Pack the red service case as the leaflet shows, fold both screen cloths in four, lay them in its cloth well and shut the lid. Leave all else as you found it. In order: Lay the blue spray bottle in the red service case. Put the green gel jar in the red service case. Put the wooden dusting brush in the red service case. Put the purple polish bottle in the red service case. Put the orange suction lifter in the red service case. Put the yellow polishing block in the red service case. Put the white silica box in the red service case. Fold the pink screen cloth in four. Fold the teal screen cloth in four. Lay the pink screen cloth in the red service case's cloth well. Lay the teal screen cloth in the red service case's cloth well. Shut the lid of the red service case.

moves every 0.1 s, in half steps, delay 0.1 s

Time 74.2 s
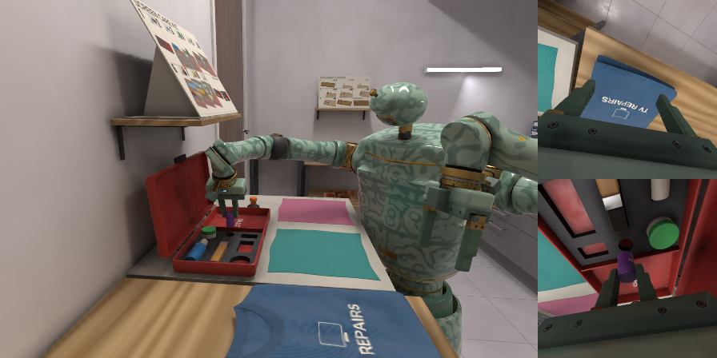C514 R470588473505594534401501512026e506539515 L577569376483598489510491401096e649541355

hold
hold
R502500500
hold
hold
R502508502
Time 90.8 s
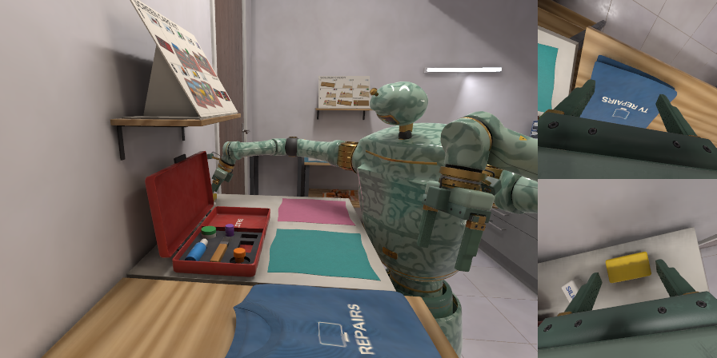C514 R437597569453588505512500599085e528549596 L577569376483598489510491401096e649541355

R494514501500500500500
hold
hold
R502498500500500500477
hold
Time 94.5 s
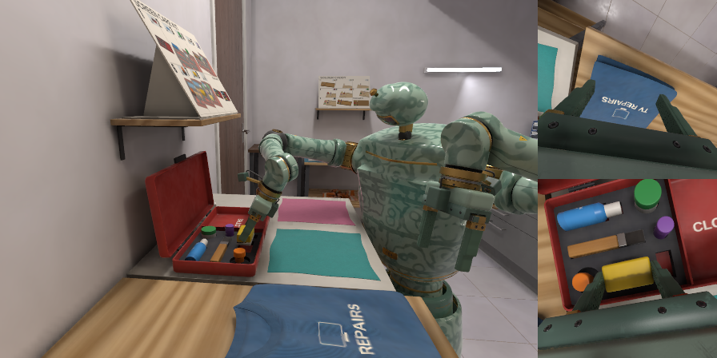C514 R482592451454588506511499599069e506536520 L577569376483598489510491401096e649541355

hold
hold
R500498502
hold
R499498504
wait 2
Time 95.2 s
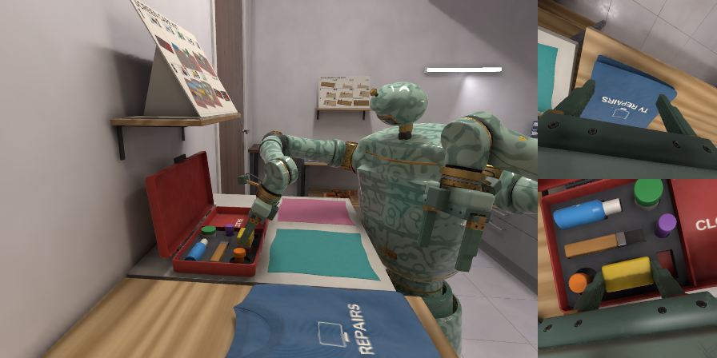C514 R482594452454588506511499599069e505536521 L577569376483598489510491401096e649541355

hold
R500508500
R500518500
R500520500
R500518500
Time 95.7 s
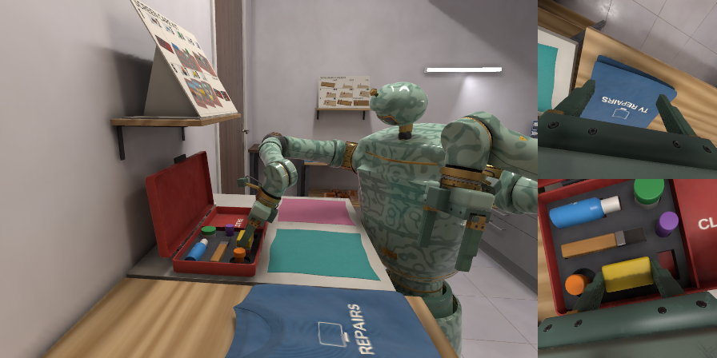C514 R482596452454588506511499599069e505538521 L577569376483598489510491401096e649541355

R500518500
R502516500
R502510500
hold
hold
R500502502500500500510
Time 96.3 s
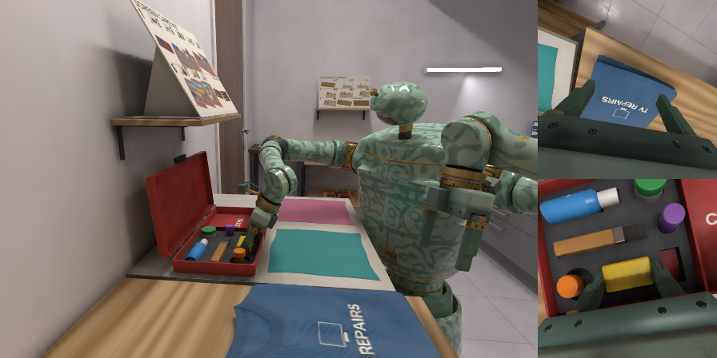C514 R482600452453588506511499599069e505541520 L577569376483598489510491401096e649541355

hold
R500502500
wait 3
R502498500
R506480501
R507458506
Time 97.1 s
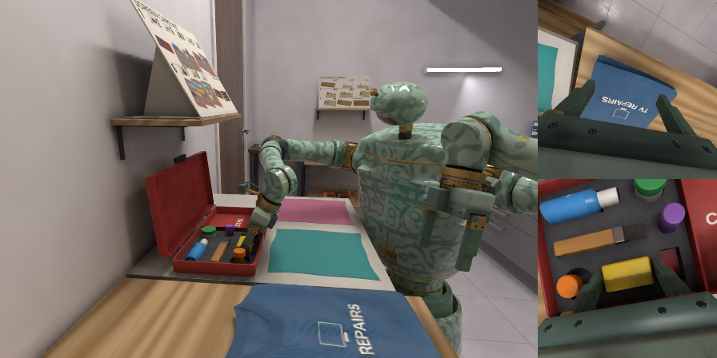C514 R482600452453588506511500599079e505541520 L577569376483598489510491401096e649541355

R503452523500498500500
R492458547500496502500
R476474577500494502500
R463492600500490502500
R458500612500488502500
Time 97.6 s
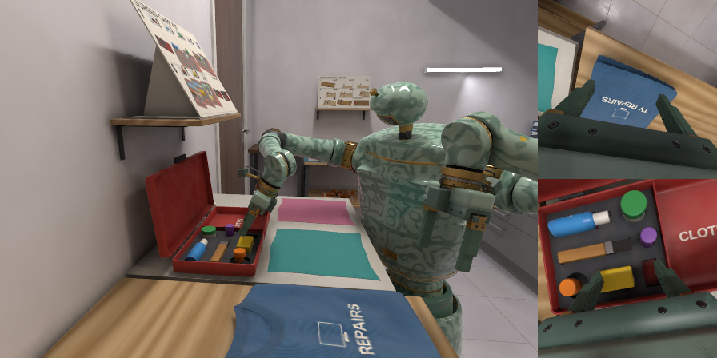C514 R481590459452588504509500600079e504535532 L577569376483598490510491401096e649541355

R458500614502490502500
R458500614501490504500
R455500615499488504500
R455500615500490502500
R458500614502490502500
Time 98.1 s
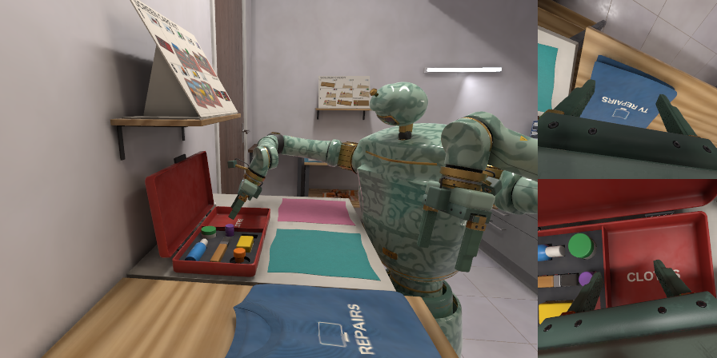C514 R469590490449586499498500600079e508542566 L577569376483598490510491401096e649541355

R458500614501488504500
R455500615499488504500
R455500615499490504500
R458500612499490504500
R463502600502490502500
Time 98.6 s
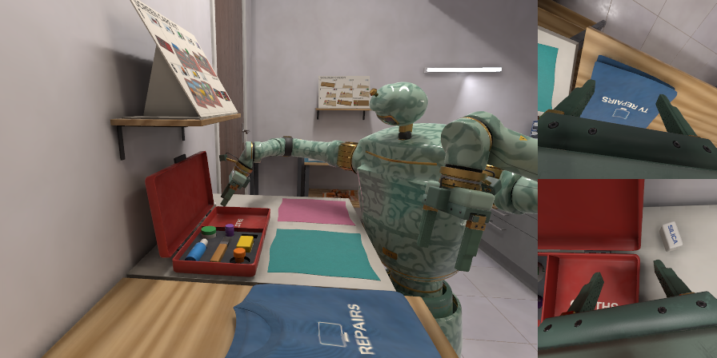C514 R455590525447584492486501599079e523548591 L577569376483598490510491401096e649541355

R466502585502492502500
R470512553500494502500
R477518524
R488514508
hold
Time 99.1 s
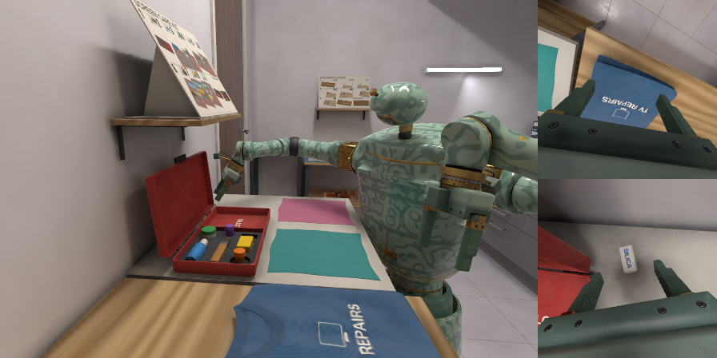C514 R446593545446583488480501598079e531550599 L577569376483598489510491401096e649541355

hold
hold
hold
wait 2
R503500496
hold
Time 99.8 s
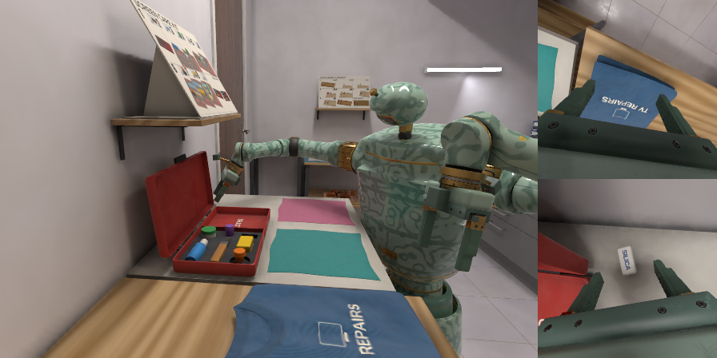C514 R445594545446583488480500598079e531550598 L577569376483598489510491401096e649541355

hold
hold
R492506500500498500462
R482514498
R476524497502498500500
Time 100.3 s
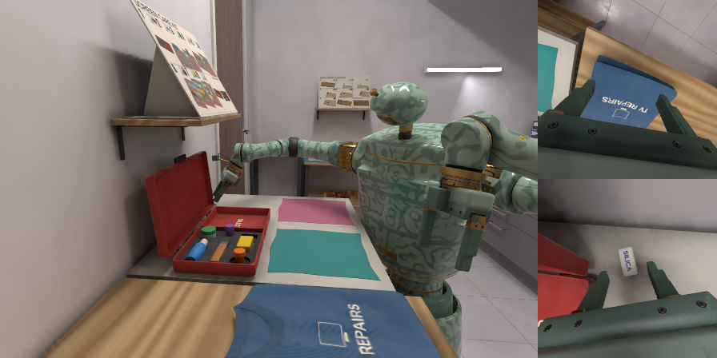C514 R445594544446583488479500598060e530550598 L577569376483598489510491401096e649541355

R476528497
R480524498e488498489
R486520497e491494492
R492510498e495498495
hold
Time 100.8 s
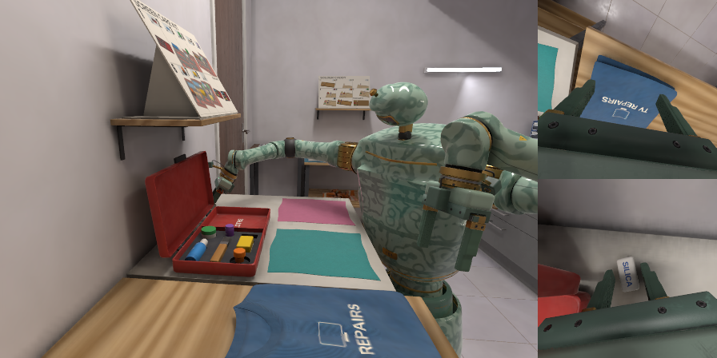C514 R439601543446583488478499598041e526550594 L577569376483598489510491401096e649541355

hold
hold
R502498500500500500478
hold
hold
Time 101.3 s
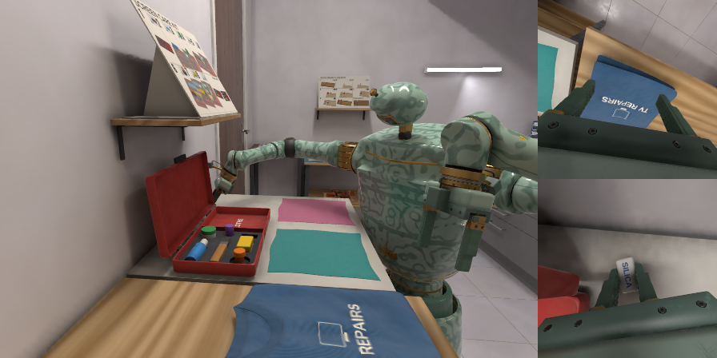C514 R439602543446583488478499598025e526550594 L577569376483598489510491401096e649541355

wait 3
R500478500
R502456500
R513440497
R528438492500502500500
R556454485500506500500
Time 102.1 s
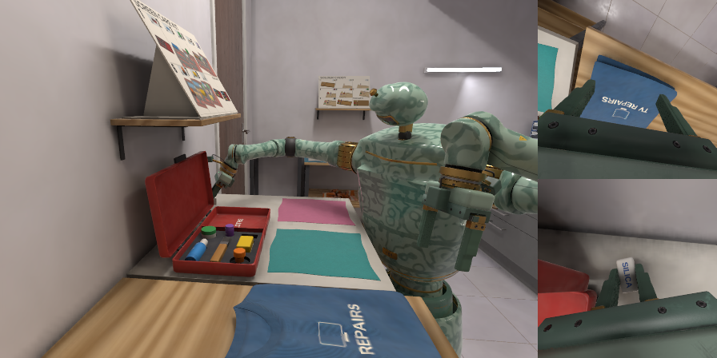C514 R440594543446583488478500598025e527549595 L577569376483598489510491401096e649541355

R583478475500510500500
R598490463500512500500
R602494450500512498500
R598494435500512498500
R586494422500514500500
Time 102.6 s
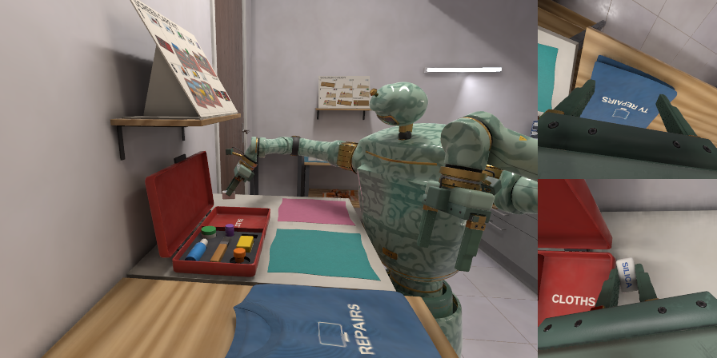C514 R462587534445583493487500599025e531548599 L577569376483598489510491401096e649541355

R572496409498514500500e441478441
R560496398498512500500
R545494393500512500500
R534496389500512500500
R522496386500510500500
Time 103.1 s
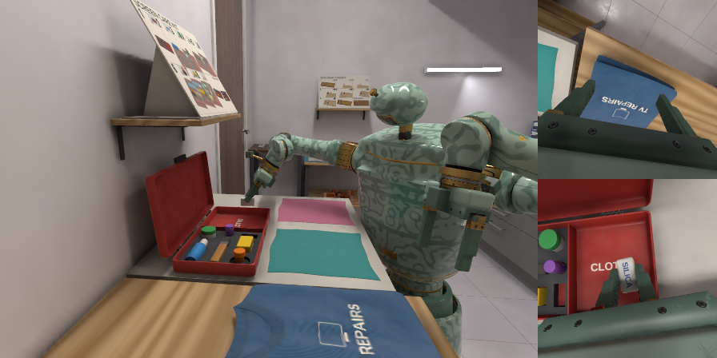C514 R481585509444583500500500600025e516543581 L577569376483598489510491401096e649541355

R512494384500510500500
R505494387498508500500
R502498394498506502500
R501514416498506502500
R502530443
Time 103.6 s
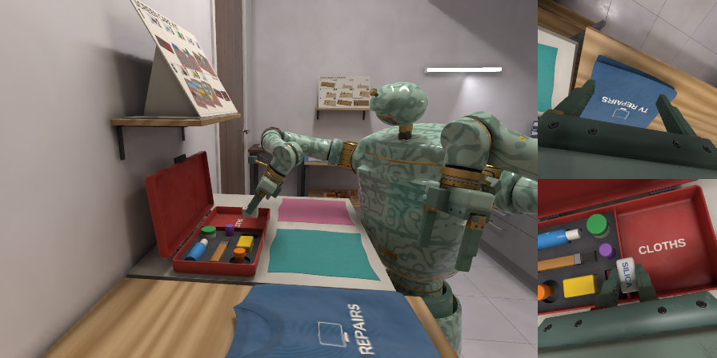C514 R484585477445583506509499600025e504535546 L577569376483598489510491401096e649541355

R500540471
R500538492500500500500
R500524500
hold
hold
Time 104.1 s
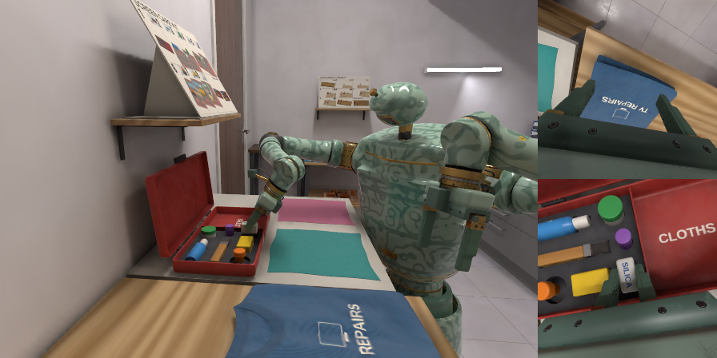C514 R484593469445583507511499599025e503539537 L577569376483598489510491401096e649541355

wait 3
R500498502
hold
R502498502
hold
hold
R500508502500504500500
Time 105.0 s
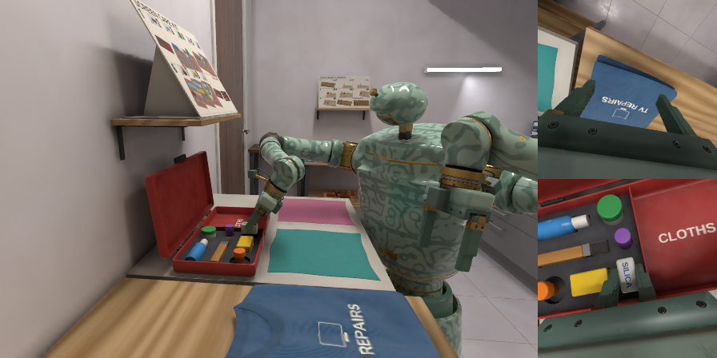C514 R484593469445583506511499599025e503539537 L577569376483598489510491401096e649541355

R500518502500506500500
R500522500
R500518500
R502518500498500500500
R502526500
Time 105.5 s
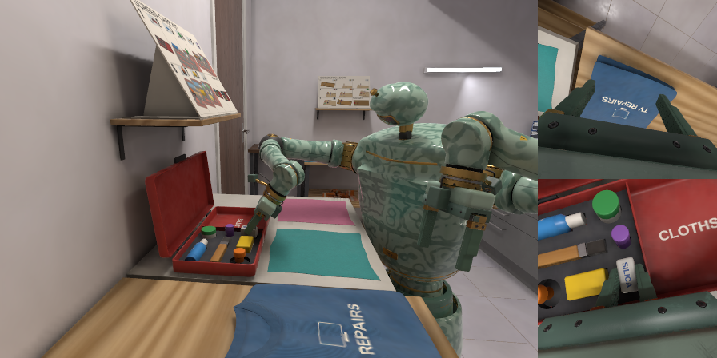C514 R483597469444582508513499599025e503541536 L578569376483598489510491401096e649541355

hold
hold
R502500502
hold
R502500500500500500510
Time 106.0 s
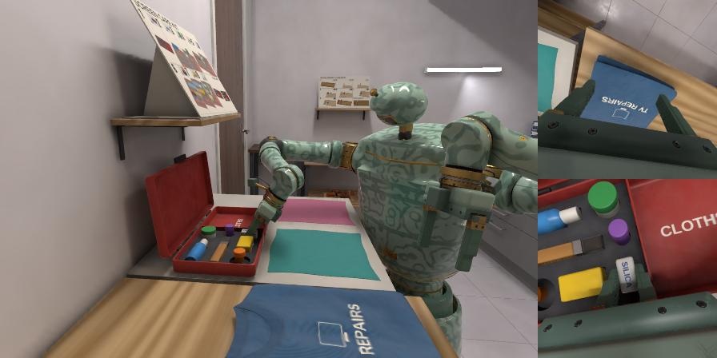C514 R484600469445583507514500599025e503543536 L577569376483598489510491401096e649541355

hold
hold
R500500500
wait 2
R502496500
R506482501
R512464502500502500500
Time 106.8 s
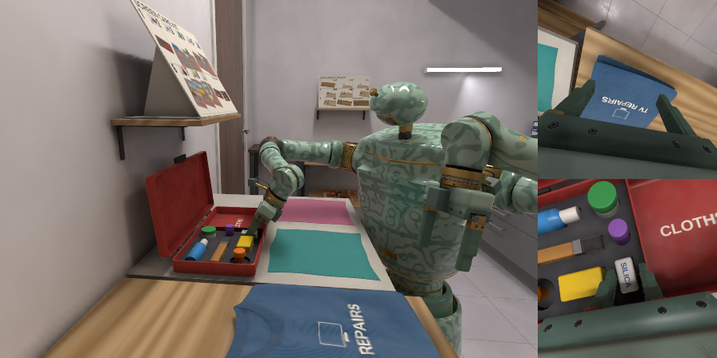C514 R484600469445583507514500599035e503543536 L577569376483598489510491401096e649541355

R516448510492512498500
R520446521482526496500
R517458536475538495500
R515470546469546493500
R514476550465552491500
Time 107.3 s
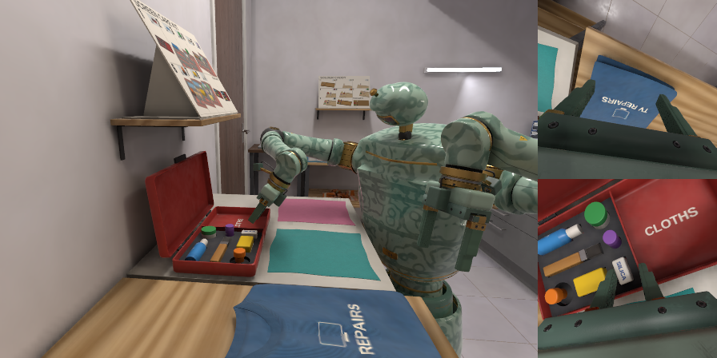C514 R488588474448585507531511594035e504534541 L577569376483598490510491401096e649541355

R516478550467554491500
R516480550469554491500
R514480550470554490500
R514478550470556488500
R516478550472556488500
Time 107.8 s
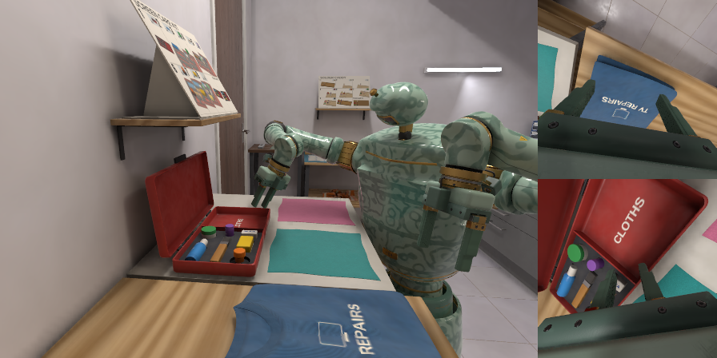C514 R492583486457590503570531564035e508529559 L577569376483598490510491401096e649541355

R516478548474558488500
R514478548476558489500
R514478550476558489500
R514478550476558487500
R516476548479558485500
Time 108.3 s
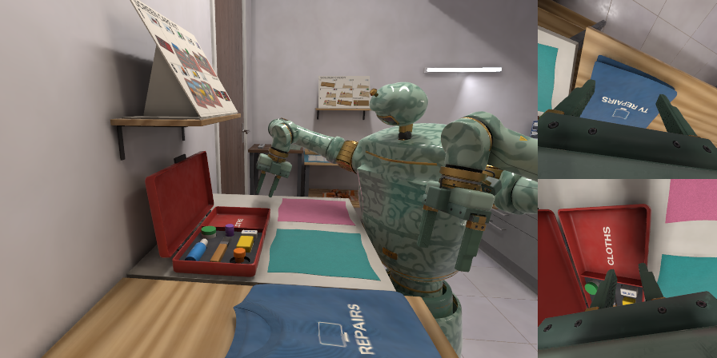C514 R496577500468595498594532508035e515528575 L577569376483598490510491401096e649541355

R516478548481558486500
R514478548482556486500
R513480544484552487500
R509484533488540489500
R506490522491528492500
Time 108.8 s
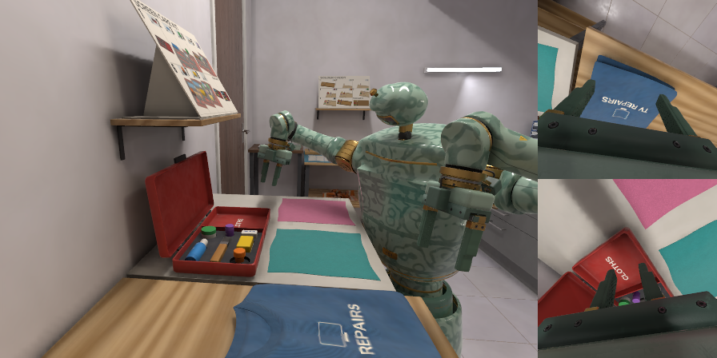C514 R500570514480598492584513448035e524530589 L577569376483598490510491401096e649541355

R503494513497514495500
hold
hold
hold
hold
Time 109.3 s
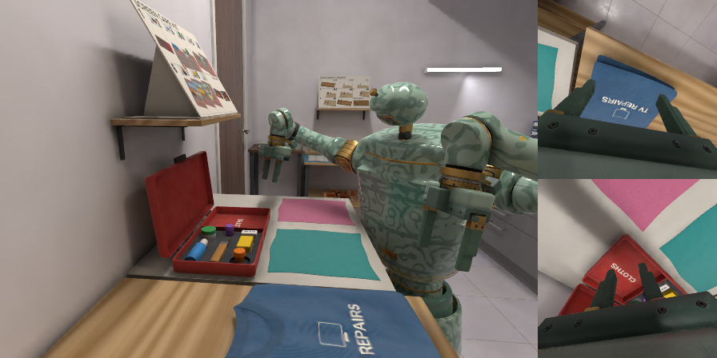C514 R501569517483598491577508437035e526532591 L577569376483598489510491401096e649541355

B500500499
B498500493
B495500481
B491501468
B487501455
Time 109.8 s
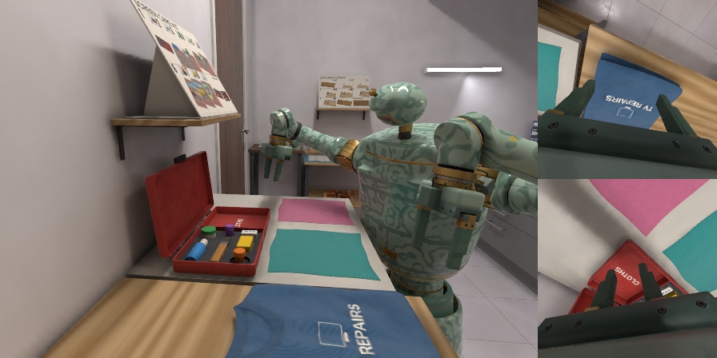C514 R503569523482598492575508434035e530532595 L574569379483598490506491401096e646541355

B485501445
B483501437
B481502431
B480502428
B480502427
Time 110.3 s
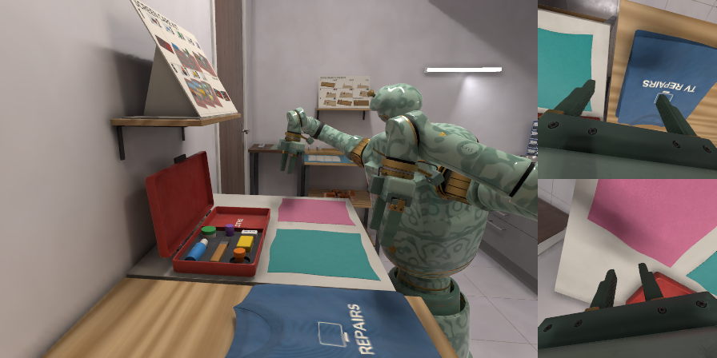C514 R521569558481598496557508418035e561532619 L556569401481598494483491402096e623541360

B481502430
B482501434
B484501440
B486501449
B489501461
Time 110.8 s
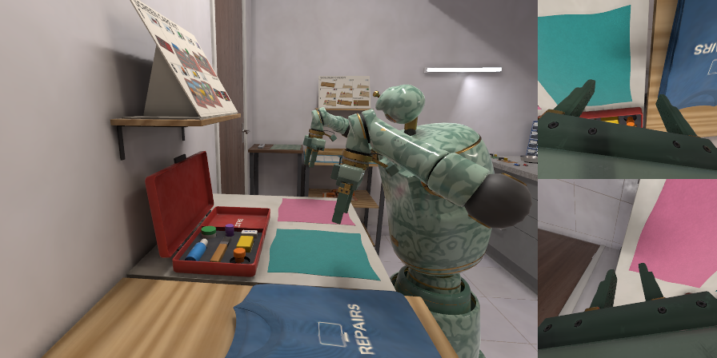C514 R548569589480598501535508407035e604532639 L543569428480598499459491409096e596541372

B493500475
B497500487
hold
hold
hold
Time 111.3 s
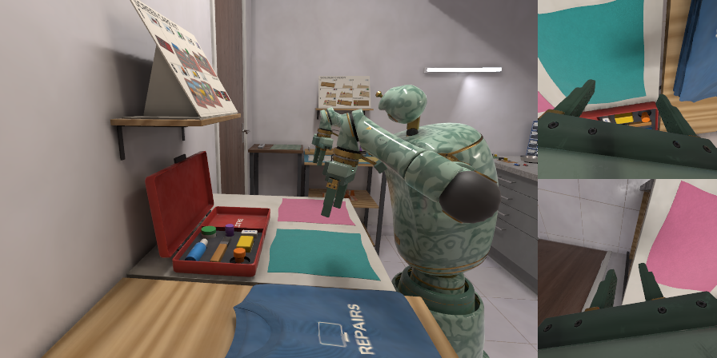C514 R557569596480598502529508405035e619532643 L540569436480598500453491412096e588541378

hold
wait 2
E504499
E524497
E553494
E578491
